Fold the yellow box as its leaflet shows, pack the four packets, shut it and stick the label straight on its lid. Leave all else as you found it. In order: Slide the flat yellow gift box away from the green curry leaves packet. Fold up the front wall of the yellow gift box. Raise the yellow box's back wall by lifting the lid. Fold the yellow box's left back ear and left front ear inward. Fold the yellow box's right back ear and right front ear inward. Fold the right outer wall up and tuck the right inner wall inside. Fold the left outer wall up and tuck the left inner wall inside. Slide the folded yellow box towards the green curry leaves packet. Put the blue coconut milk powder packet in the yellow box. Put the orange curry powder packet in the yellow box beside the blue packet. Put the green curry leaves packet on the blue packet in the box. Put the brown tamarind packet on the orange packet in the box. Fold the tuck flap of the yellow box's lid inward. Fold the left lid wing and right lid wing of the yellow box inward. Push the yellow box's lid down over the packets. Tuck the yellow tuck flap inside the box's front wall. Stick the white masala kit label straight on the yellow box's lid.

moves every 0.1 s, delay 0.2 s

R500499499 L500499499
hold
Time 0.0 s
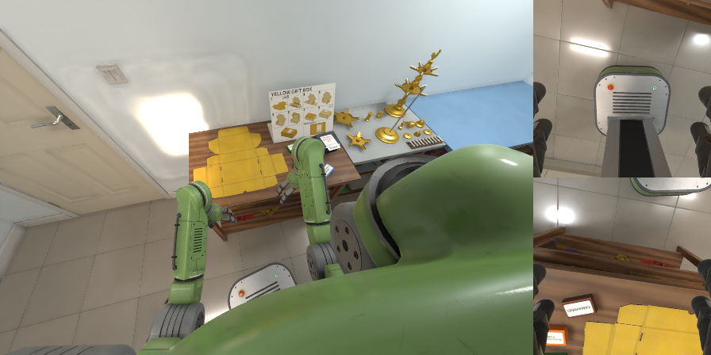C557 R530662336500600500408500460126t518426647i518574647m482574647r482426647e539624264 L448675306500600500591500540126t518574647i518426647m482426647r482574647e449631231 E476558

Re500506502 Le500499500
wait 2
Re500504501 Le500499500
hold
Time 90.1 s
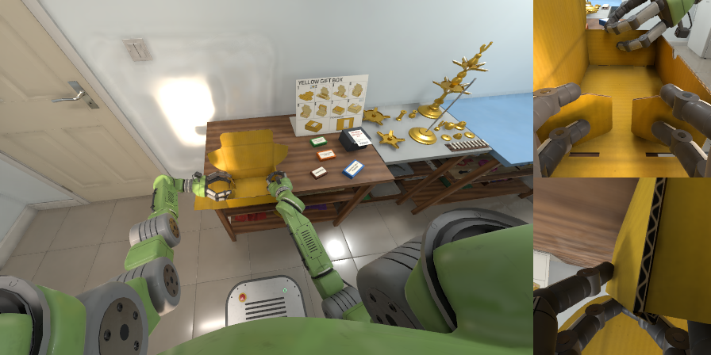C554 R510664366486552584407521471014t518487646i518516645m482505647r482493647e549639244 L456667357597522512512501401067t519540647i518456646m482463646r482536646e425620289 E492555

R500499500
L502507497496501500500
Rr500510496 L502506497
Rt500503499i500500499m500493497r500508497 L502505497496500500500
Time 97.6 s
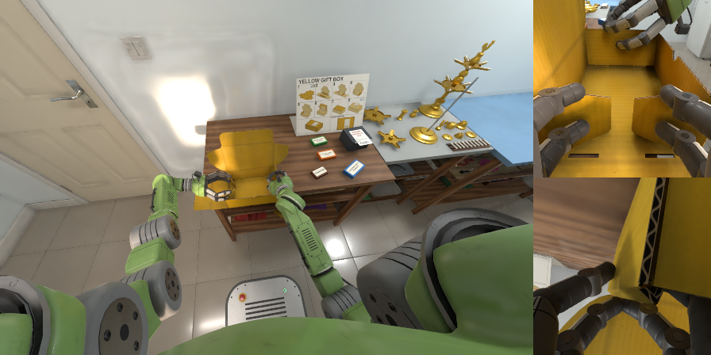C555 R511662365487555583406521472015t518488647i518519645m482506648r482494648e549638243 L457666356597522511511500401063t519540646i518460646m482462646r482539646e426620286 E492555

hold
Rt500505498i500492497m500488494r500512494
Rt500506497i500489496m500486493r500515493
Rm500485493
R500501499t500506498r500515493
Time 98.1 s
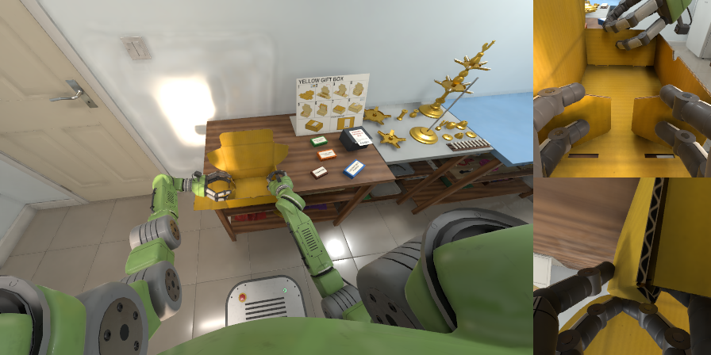C555 R511663365487555583406521472014t519488647i518518645m482505648r482494648e549638243 L457666356597522511511500401063t519540646i518460646m482462646r482539646e426620286 E492555

R500502499
R500503499
R501505499t500508497i500491497m500483492r500517492
R501507499t500509496i500489496m500481490r500520490
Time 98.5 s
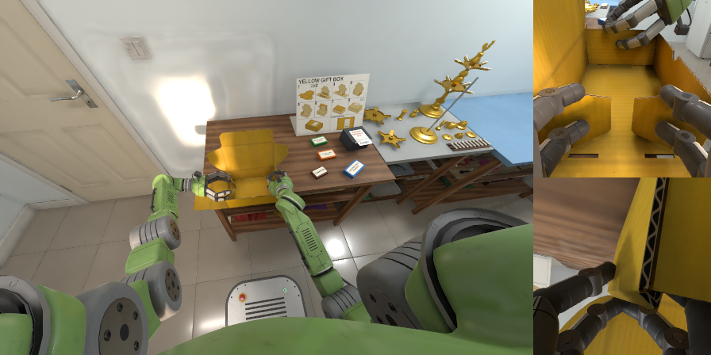C555 R511663365487554583406521472010t518489646i518514644m482505647r482494648e549638243 L457666356597522511511500401063t519540646i518460646m482462646r482539646e426620286 E492555

R501508499t500511495i500487494m500478488r500522488
R501510499t500512495i500487494m500476487r500524487
R501512499t500514494i500486494m500473485r500526485
R501514499t500514493i500486493m500472483r500527484
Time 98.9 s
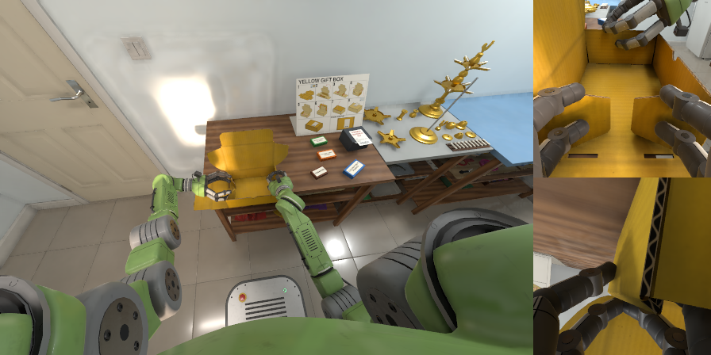C555 R511663366487553584406521472005t518490646i518511643m482505648r482495647e550639243 L457666356597522511511500401063t519539646i518460646m482461646r482539646e426620286 E492555

R501516499t500515493i500487495m500472484 L501501500
R501518499
Rr500526485
Ri500487494
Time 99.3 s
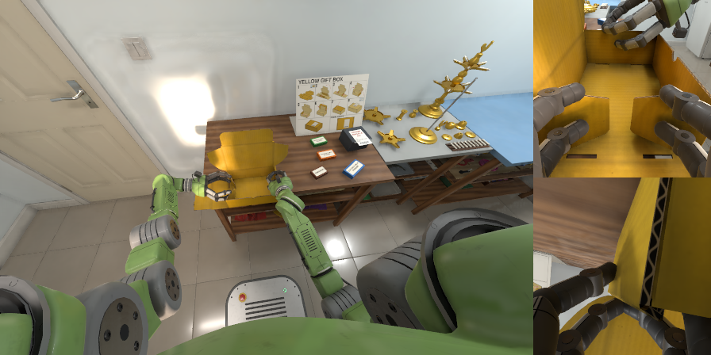C554 R511663367487552584406522472005t518490645i518511643m482506648r482496647e549639244 L457666356597522511511500401063t519539647i518460646m482461646r482539646e426620287 E492555

R502517498
hold
hold
R502517499t500514493i500489495m500474485r500524486
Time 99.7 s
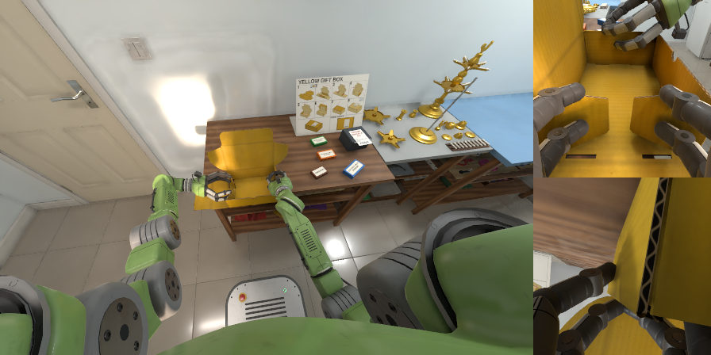C554 R511664367487552584406522472005t518490646i518510643m482506648r482496647e550639244 L457666356597522511511500401063t519539647i518460646m482461646r482539646e426620287 E492555

R502518499t500512495i500493497m500478488r500521489
Rt500510496i500495498m500480490r500518491
R503519499496501500500t500509497i500497499m500481491r500517492
Rt500508497i500498500m500483492r500515493
Ri500498500
Rt500507497i500499500m500484492r500514494
Rr500513494
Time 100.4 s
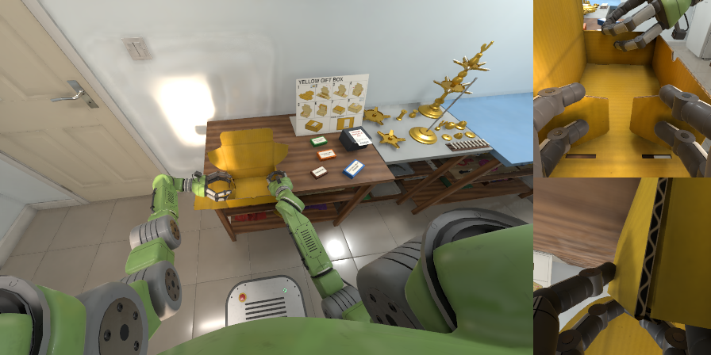C554 R511664367487551585406521473007t518489646i518511643m482506648r482496647e550639244 L457666356597522511511500401063t519539646i518460646m482461646r482539646e426620287 E492555

Ri500499500m500484493
Rm500485493
R502518498t500506498r500512495
Ri500499500
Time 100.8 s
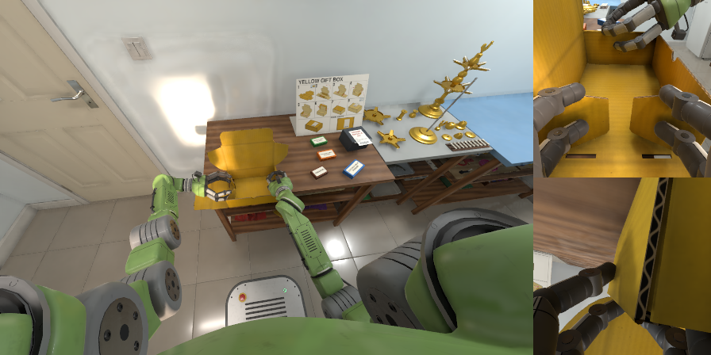C554 R511664367487551585406521473007t518489646i518512644m482507648r482496646e550639244 L457666356597522511511500401063t519539646i518460646m482461646r482539646e426620287 E492555

hold
hold
hold
hold
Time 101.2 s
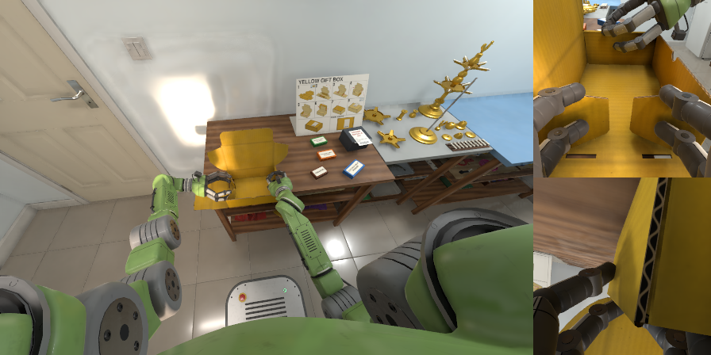C554 R511664367487552585406521473008t518489646i518512644m482507648r482496646e550639244 L457666356597522511511500401063t519539647i518460646m482461646r482539646e426620287 E492555

hold
R502512498t500504498i500500499m500491496r500507497
R502507498t500501500i500500499m500498500r500501500
R501502498t500499500i500501500m500501500r500499500
